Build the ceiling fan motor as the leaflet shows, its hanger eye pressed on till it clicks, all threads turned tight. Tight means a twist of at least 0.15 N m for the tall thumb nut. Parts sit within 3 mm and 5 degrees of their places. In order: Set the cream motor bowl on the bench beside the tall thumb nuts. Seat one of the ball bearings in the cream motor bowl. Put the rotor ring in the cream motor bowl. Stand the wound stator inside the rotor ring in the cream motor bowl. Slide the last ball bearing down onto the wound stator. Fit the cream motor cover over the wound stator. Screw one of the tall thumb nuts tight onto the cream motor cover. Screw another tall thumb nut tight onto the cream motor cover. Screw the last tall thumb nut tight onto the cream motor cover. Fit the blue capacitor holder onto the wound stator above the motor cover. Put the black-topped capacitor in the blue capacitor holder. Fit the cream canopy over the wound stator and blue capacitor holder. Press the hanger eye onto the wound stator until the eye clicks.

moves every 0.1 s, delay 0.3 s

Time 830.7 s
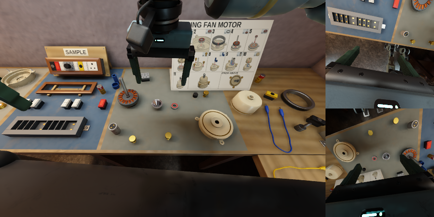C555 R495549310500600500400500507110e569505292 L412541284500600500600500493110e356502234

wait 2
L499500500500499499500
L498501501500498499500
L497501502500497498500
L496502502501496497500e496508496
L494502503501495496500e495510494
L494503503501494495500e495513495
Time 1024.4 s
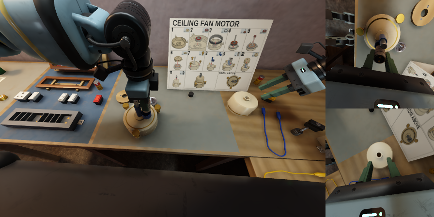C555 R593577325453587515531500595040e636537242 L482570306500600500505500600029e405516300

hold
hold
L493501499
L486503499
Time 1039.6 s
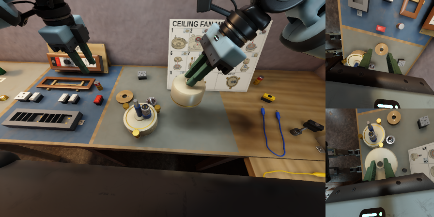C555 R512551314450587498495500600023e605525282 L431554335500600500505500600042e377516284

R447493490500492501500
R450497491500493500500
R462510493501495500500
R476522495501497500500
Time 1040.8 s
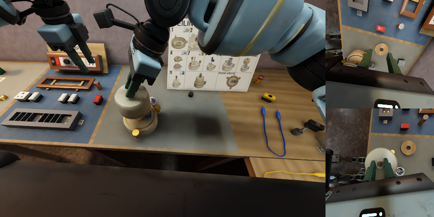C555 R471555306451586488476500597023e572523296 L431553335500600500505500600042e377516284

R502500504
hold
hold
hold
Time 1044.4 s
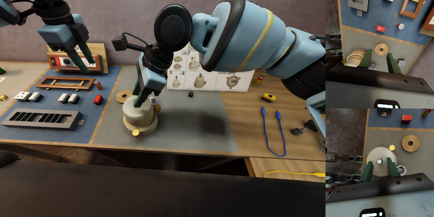C555 R475564308451586488476500597040e576528296 L431553335500600500505500600042e377516284

R548497498501498496486
R552506497501498495500e540502483
R554509496501498495500e539502481
R555510496501497494500
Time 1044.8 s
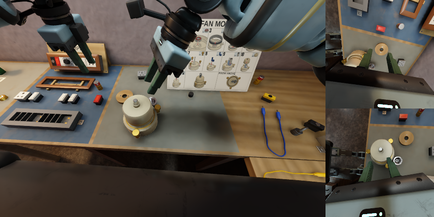C555 R489552309454588488475499597040e585522292 L431553335500600500505500600042e377516284

R555512496501497494500
R554512496502498495500
R555512496502498495500
R555511496501497494500
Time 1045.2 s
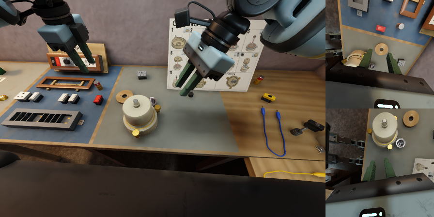C555 R512555307460591488472500596026e602524285 L431553335500600500505500600042e377516284

R554511496501497494500e530505470
R554512496502498495500e529503467
R555511497502498495500
R555511496502498494500
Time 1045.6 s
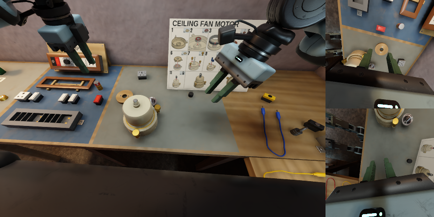C555 R535560305468594489468500595026e617528273 L431553335500600500505500600042e377516284

R554511497502498494500
R554511496502497495500
R554511496502497495500
R555511497502498495500e514503467
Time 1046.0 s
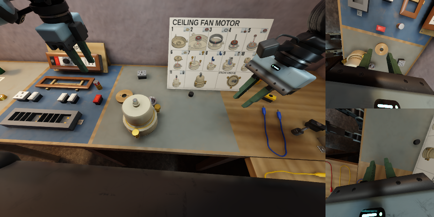C555 R559564303475596491465500594026e628529258 L431552335500600500505500600042e377516284

R554511497502498495500e512501468
R554511496502498494500
R555512496502498494500
R555511496502498495500
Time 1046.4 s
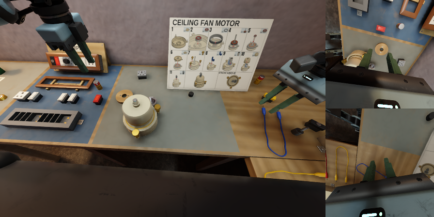C555 R582569301482598493461499592026e635533244 L431553335500600500505500600042e377516284

R555511496502497495500
R554511497502497495500
R554510497502498495500
R551510497502498495500
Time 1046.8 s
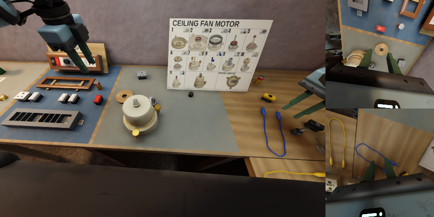C555 R605574299489599496458500591026e639534231 L431553335500600500505500600042e377516284

R546509497502498495500
R535507498502499496500
R523504499502499498500
R511502499501499499500
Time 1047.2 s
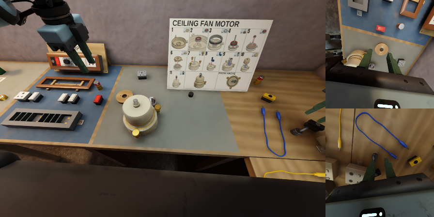C555 R628579297496600498455500589026e640535223 L431553335500600500505500600042e377516284

hold
hold
hold
R494503498500502500500
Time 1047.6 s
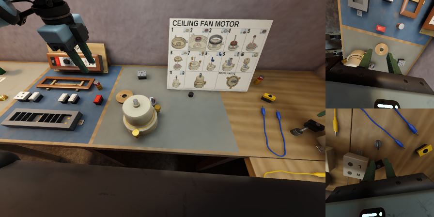C555 R639581297499600500453500588026e640535220 L431553335500600500505500600042e377516284

R488507496500505500500
R482512493500508500500
R479516491500508500500
R484519493500506500500
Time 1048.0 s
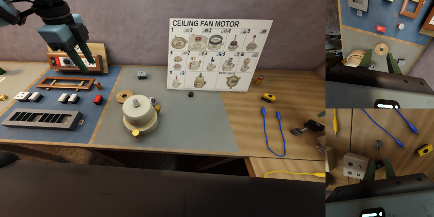C555 R638582296500600500454500589026e640535220 L431553335500600500505500600042e377516284

R491520496500504500500
R496520499
R499519500
R500516500
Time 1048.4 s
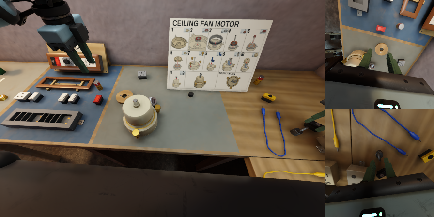C555 R631588293500600500464500593026e641536217 L431553335500600500505500600042e377516284

R500511500
R500505500
hold
hold
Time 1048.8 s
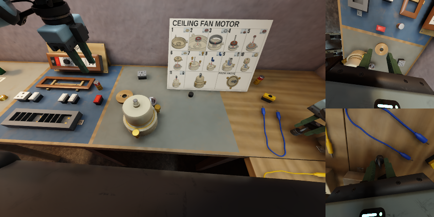C555 R630596293500600500465500594026e640536217 L431553335500600500505500600042e377516284

R500500500500500500474
hold
hold
hold
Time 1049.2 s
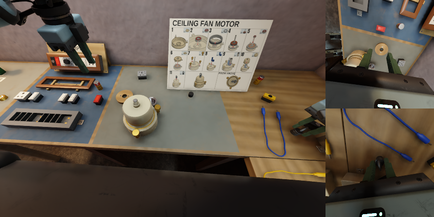C555 R630597293500600500465500594026e640537217 L431553335500600500505500600042e377516284

hold
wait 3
R500491500
R500480500
R500466500
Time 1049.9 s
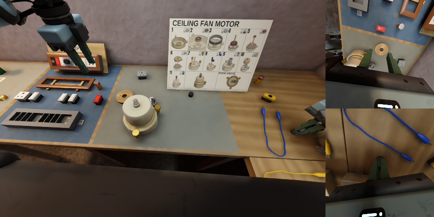C555 R630597293500600500465500594007e640537217 L431553335500600500505500600042e377516284

R497458500500498500500
R484460501500492500500
R470468502499486500500
R461475503499482500500
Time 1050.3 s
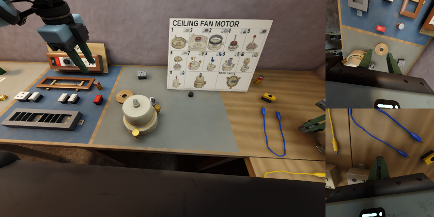C555 R630587293500600500465500594006e640536217 L431553335500600500505500600042e377516284

R458480503500480500500e498495519 Le501500500
R455484503500478500500e497495521
R454485503500477500500e497495525
R453487504500477500500e495496529
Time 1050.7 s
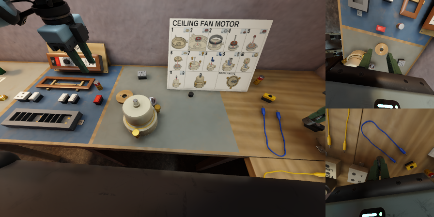C555 R617574294500600500446500584006e640535222 L431553335500600500505500600042e377516284

R453487504500478501500e493494532
R452488503499477501500e490494535
R452488503500477500500e488493537
R452489504500477500500e485492538
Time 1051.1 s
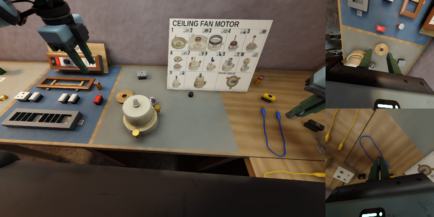C555 R597568296501600501421500561006e639533232 L431553335500600500505500600042e377516284

R453490504500478500500e483491538
R453490504500477501500e480490537 Le500500500
R453491503500477501500
R453492503500478500500
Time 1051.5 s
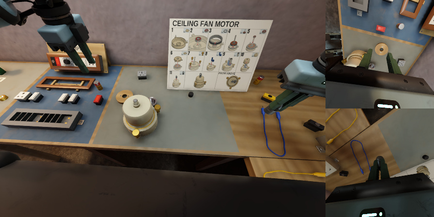C555 R577563297500600500405500531006e634530248 L431553335500600500505500600042e377517284

R452492504500478500500e471491537
R452493504500477500500e469481532
R453494503500477500500e468481529
R453494503500477500500e466488529
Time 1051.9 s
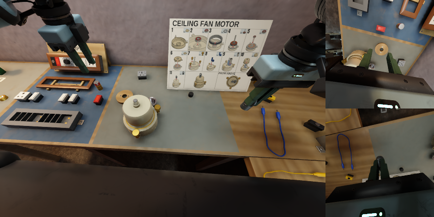C555 R556559299500600500400500498006e624526264 L431553335500600500505500600042e377516284

R453495503500477501500e461493529
R453496504500477501500e460496527
R453496504500478500500e458496525
R453497503500478500500e457496522
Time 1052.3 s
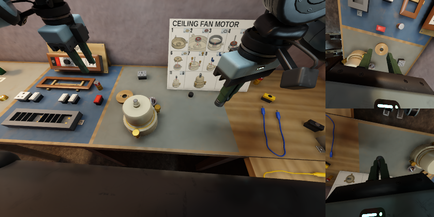C555 R536557301501600500407500464006e609520278 L431553335500600500505500600042e377516284

R453498503501477501500e456498519
R453499504501477501500e457491514
R453499504500477500500e458484509
R452499503500477500500e456489508
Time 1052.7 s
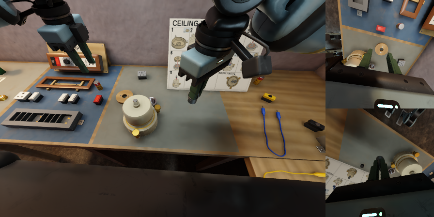C555 R516555302501600500424500435006e592517289 L431553335500600500505500600042e377516284

R453500503500478500500e455499508
R453500504500478501500e453501506
R453501504500477501500e453501503
R454501503501478501500
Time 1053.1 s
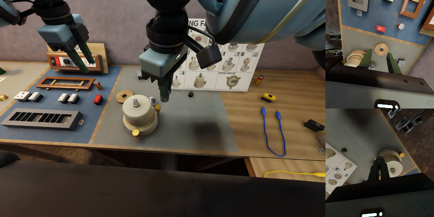C555 R496555304501600500450500413006e573513294 L431553335500600500505500600042e377516284

R457501503501479501500
R467501502501484500500
R478500502500489500500
R490500501
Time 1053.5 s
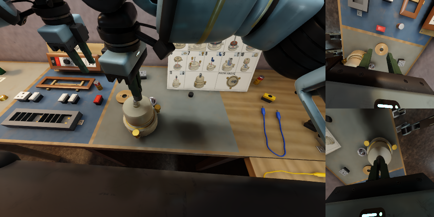C555 R476555306500600500481500402006e553514295 L431553335500600500505500600042e377516284

R497500501
hold
hold
R508500501
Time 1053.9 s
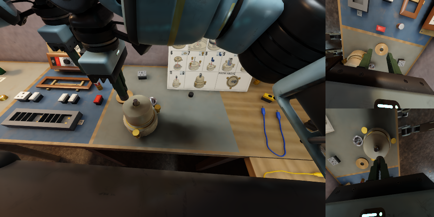C555 R467555307500600500495500400006e542515294 L431553335500600500505500600042e377516284

R516502502
R518506503500501500500
R515510502
R508510501e509504502
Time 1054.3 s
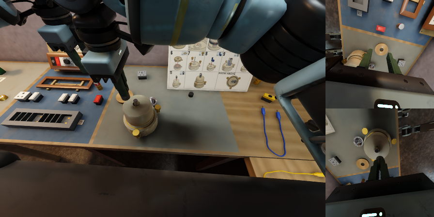C555 R470555307500600500494500400006e543515295 L431553335500600500505500600042e377516284

R502509500e503502501
R500509500e501503501
R500510500e502505501
R500510500e501505501
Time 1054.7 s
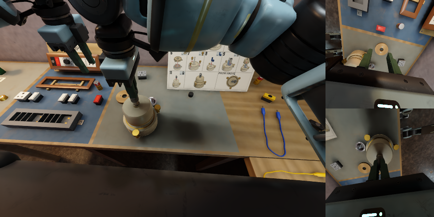C555 R474559308500600500494500400006e549517296 L431553335500600500505500600042e377516284

R500509500
R500508500
R500512500
hold
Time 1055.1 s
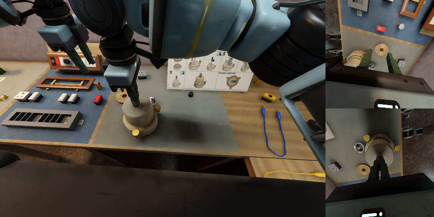C555 R475563308500600500494500400007e549519296 L431553335500600500505500600042e377516284

hold
hold
hold
R500506500
R500502500
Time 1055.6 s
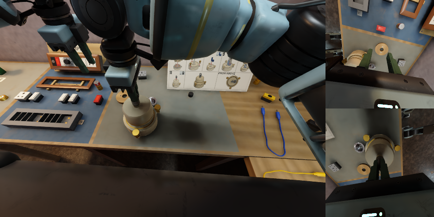C555 R474563308500600500494500400006e550519297 L431553335500600500505500600042e377516284

R500499500
R500498500500500500500
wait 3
R500498500500500500515
hold
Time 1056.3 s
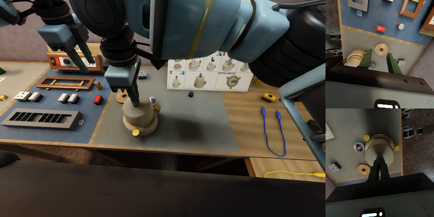C555 R475563308500600500494500400006e550519296 L431553335500600500505500600042e377516284

hold
hold
hold
hold
R500492500
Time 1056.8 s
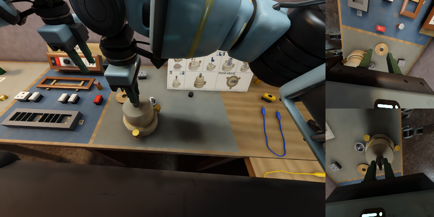C555 R475563308500600500494500400021e550519296 L431553335500600500505500600042e377516284

R501483501
R506474505
R514472511
R525484521e518491499
R534499529
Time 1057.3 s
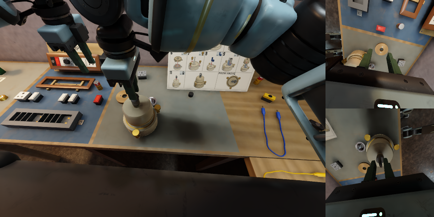C555 R475558308500600500494500400021e549517296 L431553335500600500505500600042e377516284

R539510533
R539516533
R535521529
R529524524
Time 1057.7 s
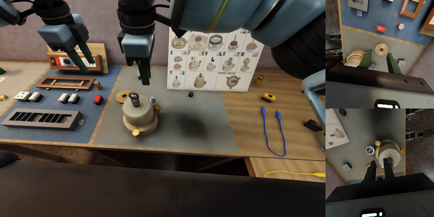C555 R486553318500600500494500400021e556514296 L431553335500600500505500600042e377516284

R518522515
R508518507
R501510502
hold
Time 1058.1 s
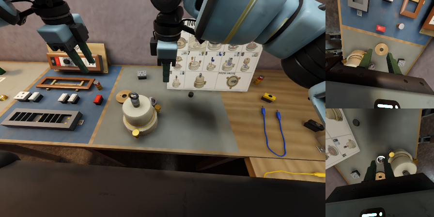C555 R500562329500600500493500400021e568521296 L431553335500600500505500600042e377516284

hold
hold
R500500500
hold
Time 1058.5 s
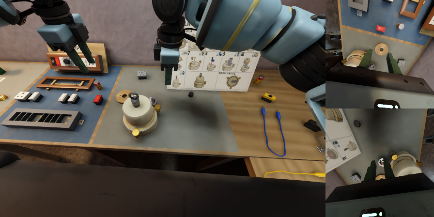C555 R501565330500600500494500400021e569524297 L431553335500600500505500600042e377516284

hold
hold
hold
hold
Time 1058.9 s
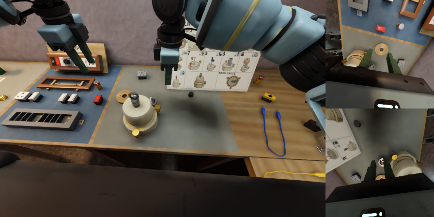C555 R501565330500600500494500400021e569524297 L431553335500600500505500600042e377516284

hold
hold
hold
hold
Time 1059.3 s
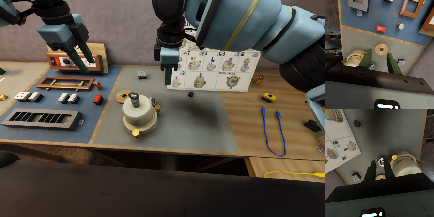C555 R501565330500600500494500400021e569524297 L431553335500600500505500600042e377516284

done
